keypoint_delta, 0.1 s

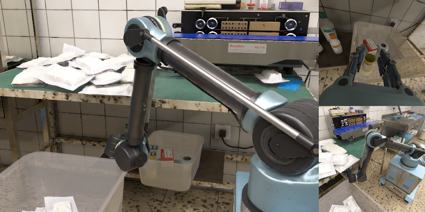R -46 660 1315, 48 43 76, 85 -1 -53, 46. Camera 828, 0 33 94, 100 0 0

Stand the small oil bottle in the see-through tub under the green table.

R492474486483504502488504510
